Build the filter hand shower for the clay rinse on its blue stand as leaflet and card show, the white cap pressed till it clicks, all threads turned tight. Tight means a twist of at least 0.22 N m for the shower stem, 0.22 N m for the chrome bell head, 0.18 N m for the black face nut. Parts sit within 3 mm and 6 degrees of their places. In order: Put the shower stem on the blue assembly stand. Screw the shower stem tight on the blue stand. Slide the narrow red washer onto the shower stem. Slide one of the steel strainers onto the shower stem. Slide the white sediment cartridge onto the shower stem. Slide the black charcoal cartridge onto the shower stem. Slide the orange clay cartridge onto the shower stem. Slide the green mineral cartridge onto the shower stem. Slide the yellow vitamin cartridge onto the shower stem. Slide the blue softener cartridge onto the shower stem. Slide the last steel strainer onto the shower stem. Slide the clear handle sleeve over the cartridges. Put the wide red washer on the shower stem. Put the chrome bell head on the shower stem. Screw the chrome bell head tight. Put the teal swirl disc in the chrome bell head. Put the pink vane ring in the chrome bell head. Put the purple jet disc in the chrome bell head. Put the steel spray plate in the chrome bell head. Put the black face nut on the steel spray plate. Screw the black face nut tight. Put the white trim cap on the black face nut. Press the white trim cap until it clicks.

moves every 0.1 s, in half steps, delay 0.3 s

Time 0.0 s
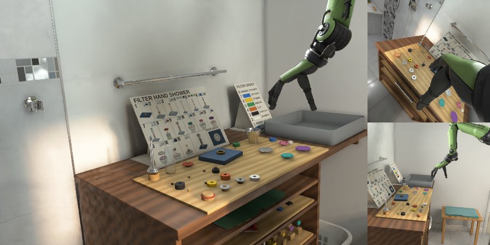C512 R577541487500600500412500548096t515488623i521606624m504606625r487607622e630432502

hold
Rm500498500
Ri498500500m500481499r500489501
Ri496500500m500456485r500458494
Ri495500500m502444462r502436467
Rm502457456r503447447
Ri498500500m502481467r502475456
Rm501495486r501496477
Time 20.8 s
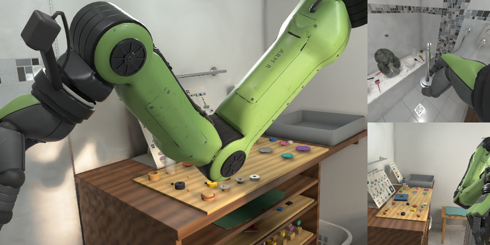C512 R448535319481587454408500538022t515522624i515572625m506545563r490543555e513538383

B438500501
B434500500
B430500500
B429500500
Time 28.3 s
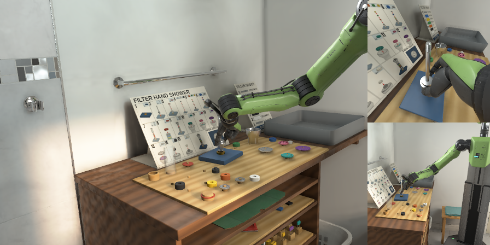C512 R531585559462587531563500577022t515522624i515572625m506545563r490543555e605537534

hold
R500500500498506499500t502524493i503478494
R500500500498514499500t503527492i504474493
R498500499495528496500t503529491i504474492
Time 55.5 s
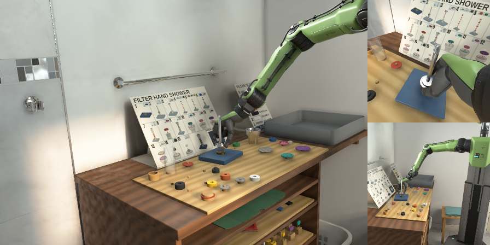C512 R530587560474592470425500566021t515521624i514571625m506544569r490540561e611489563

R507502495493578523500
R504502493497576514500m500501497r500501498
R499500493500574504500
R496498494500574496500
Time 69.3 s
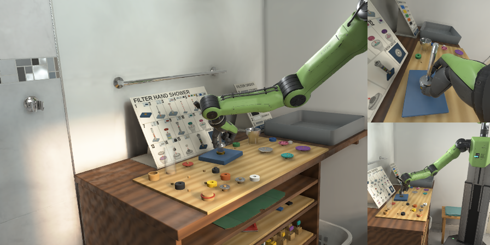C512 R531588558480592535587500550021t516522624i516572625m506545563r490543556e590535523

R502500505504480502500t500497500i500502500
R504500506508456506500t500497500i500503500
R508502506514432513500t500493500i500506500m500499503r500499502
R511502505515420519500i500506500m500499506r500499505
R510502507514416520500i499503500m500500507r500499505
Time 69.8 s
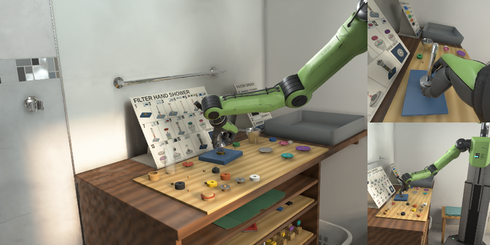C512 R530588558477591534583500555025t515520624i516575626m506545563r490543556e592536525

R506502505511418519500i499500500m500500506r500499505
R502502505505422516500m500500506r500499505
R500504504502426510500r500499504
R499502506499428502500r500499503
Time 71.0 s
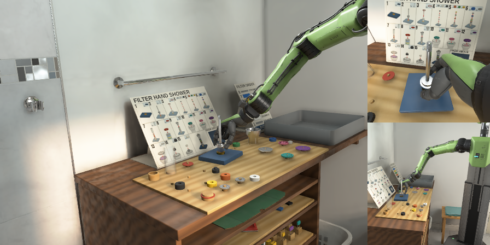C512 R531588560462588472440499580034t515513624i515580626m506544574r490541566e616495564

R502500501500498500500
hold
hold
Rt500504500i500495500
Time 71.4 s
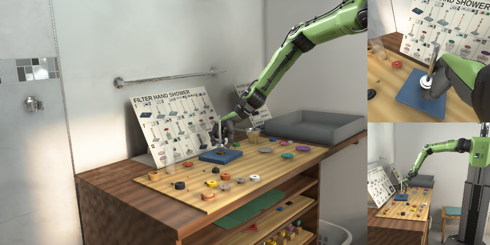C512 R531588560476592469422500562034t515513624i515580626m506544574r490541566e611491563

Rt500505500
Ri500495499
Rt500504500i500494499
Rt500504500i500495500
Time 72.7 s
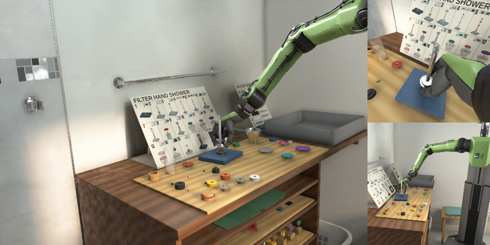C512 R531588560476592469421500562021t515522624i516572625m506544571r490541563e612491564

R506500496484568519500
R509502495485578526500t504528492m500500497r500501497
R507502495489580526500
R505502494495578520500
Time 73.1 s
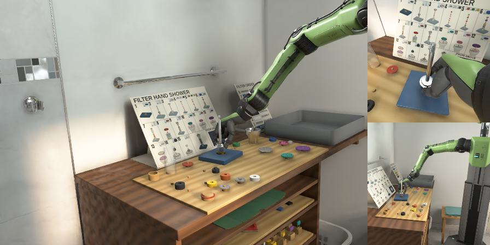C512 R531588560464589471438500578021t514522624i516572625m506544568r490541560e614493564

R502500492499574511500m500501497r500501498
R497498492500574500500
R496496494500574491500
R494496495496578485500
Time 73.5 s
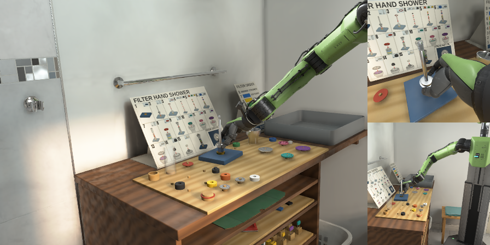C512 R531588560441580490483500598021t515522624i516571625m507544565r490542557e624512559

R492496498492582480500
R492496498488584479500
R491496500486582482500
R493496501488570488500
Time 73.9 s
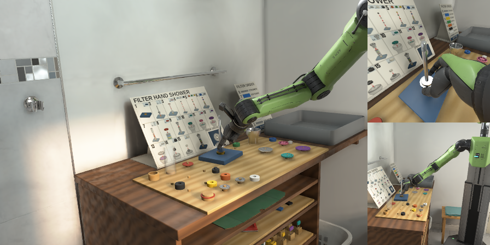C512 R531588559447583520536501593021t515522624i516572625m507545563r490542556e617533543

R496496503493554492500
R499498502497530496500
R501498503500512500500
hold
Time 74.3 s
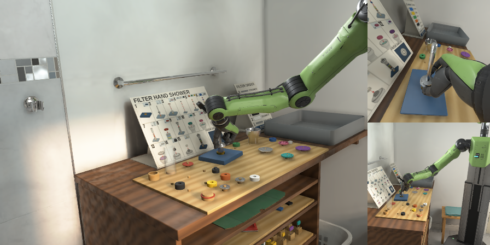C512 R531588558474590534580501560021t514523624i516573625m507545563r490542556e595536526

hold
Rt504520495i502478494r500501500
R501498503500496500500t501507499i500492499r500501500
R501500503502490501500t500499500i500501500r500499500
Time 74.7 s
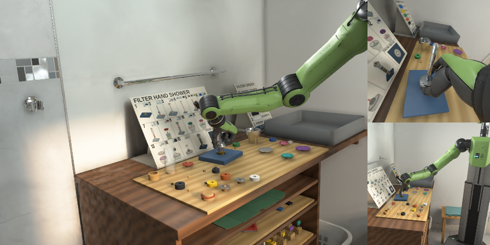C512 R531588558480591535588500548021t515523624i516572625m507545563r490542556e589534523

R503500504504482502500t500498500i500502500r500499500
R505500504508456506500t500497500i501503500
R506502505513432511500t500496500i501504500
R511502505514418516500t500493500i500506500m500499505r500499504
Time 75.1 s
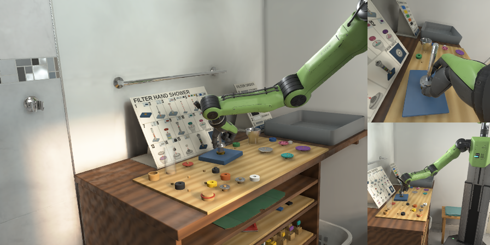C512 R530588558479591535586500551023t515521624i516574626m507545563r490543556e590535524

R511502505513416520500t500495500i499503500m500499506r500499505
R506502505510418520500m500501507r500499505
R502502505505422518500m500500506r500499506
R500502504502424510500m500500505r500499505
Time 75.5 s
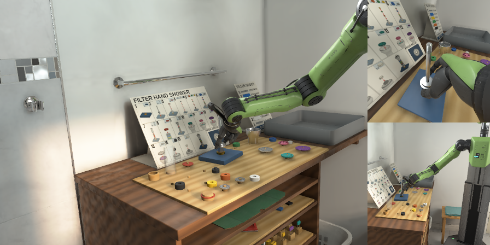C512 R531588559459586529558500582030t515517624i517578626m507544563r490542556e608537536

R499502506499426502500m500499504
R498500508501426494500r500500502
R496500507503424484500
R494500504509422478500
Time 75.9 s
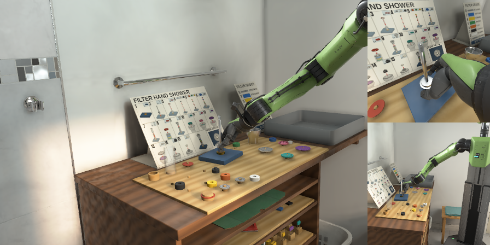C512 R531588560439580499497499600033t515514624i516579626m507544573r490540564e623522554

R493498501512422475500
R495498502515432478500
R495498502512446486500
R497498501505468494500
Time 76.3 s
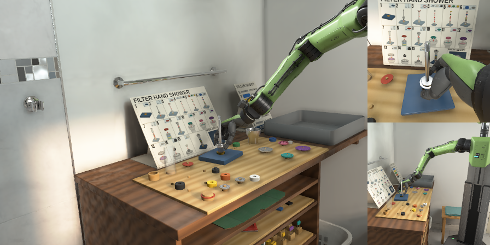C512 R531588560458587473445499584033t515514624i516579626m507544574r490540566e619500563

hold
hold
hold
Rt500504500i499496500
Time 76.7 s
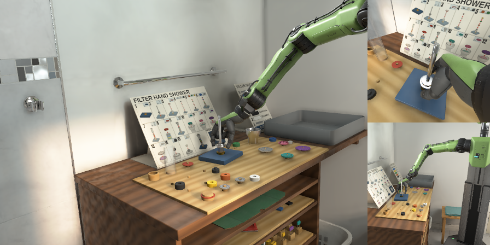C512 R531588560476592468421500561033t515514624i516579626m507544574r490540566e612492563

Rt500505500i499495500
Rt500505500i500495500
Rt500504500i500494500
Rt500504500i500494500
Rt500504500i500499500
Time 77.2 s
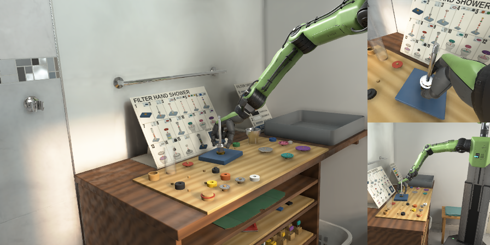C512 R531588560476592468421500561028t515517624i515576626m507544574r490540566e613492564

Rt500501500i500497500
Rt501511498i502487497m500500499r500500499
Rt502521495i503476494m500500497r500500497
Rt502528492i504470490
R501498498500502500500m500500497r500500497
R503498499500508500500t502529491i504470490m500500497r500500497
R503500499496520503500m500500497
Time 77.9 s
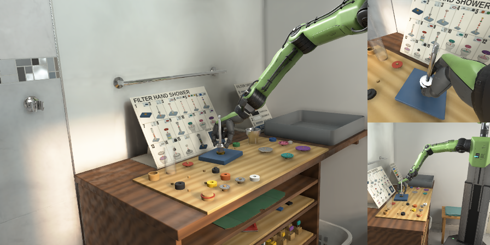C512 R531588560475592468421500561022t515521624i515572626m507544572r490540564e613492564

R505502498490546511500m500500497r500500497
R510500498486568520500
R511500496486578524500i505471490m500500497r500501497
R509502495488580525500
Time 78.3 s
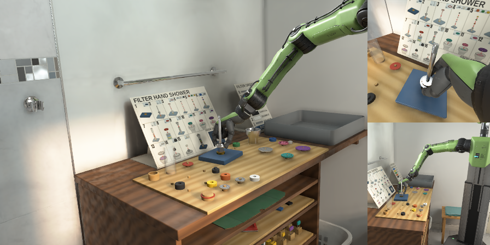C512 R530588560471591469428500569021t515521624i514571625m507544569r490540561e613492564

R505502494495578520500
R504500493499576511500m500501497r500501498
R500498491500574500500
R496498494499574493500
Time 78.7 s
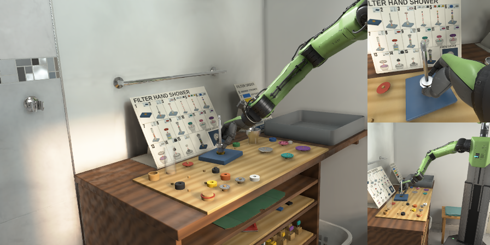C512 R531588560443581486475500597021t515521624i514571625m507544566r490541558e621505562

R496496494496578485500
R495496496492582480500
R493496496488584479500
R492496498486582482500
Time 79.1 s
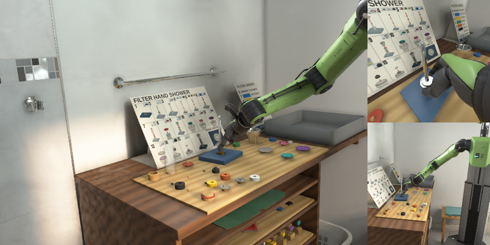C512 R531588559444582516528500596022t514521624i514571625m507545563r490542556e621529548

R494496499488572488500
R496496498493554492500
R500496500497530496500
hold
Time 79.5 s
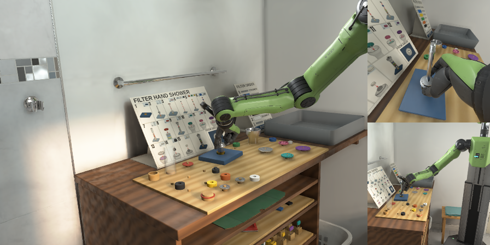C512 R531588559472590533577500564021t514522624i514572625m507545563r490542556e600537530

R502498501500502500500
hold
hold
Rt502521495i504477494r500501500
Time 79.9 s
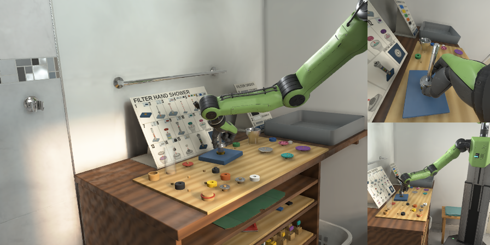C512 R531588559481592535587500548021t515522624i514571625m507545563r490542556e590535523

R500498500502498501500t500507499i501492499
R501498503502492501500t500499500i500501500r500499500
R501498503503482504500t499498500i499502500r500499500
R505500504508456506500t500497500i500503500
R507502508513432511500t500496500i500503500
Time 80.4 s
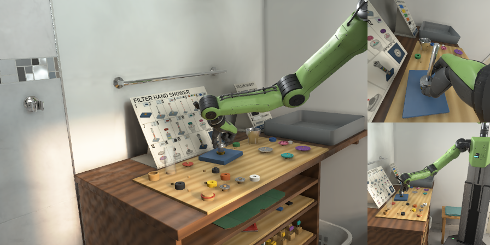C512 R531588559481592535588500548022t515522624i515572626m507545563r490542556e589535523

R509502509514420516500t500493500i501506499m500499505r500499504
R508502506514418520500t500495500i501504500m500498507r500499506
R506502505510420520500m500499509r500499508
R505502504506422519500
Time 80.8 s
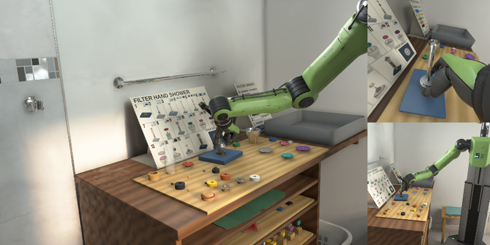C512 R531588559471590533575500566026t515519624i514576626m507545563r490542556e601537531

R502502505501426512500m499501504r500500504
R501502507500428504500
R498502508500428496500m500500502
R497500505503428486500m500500501r500500501
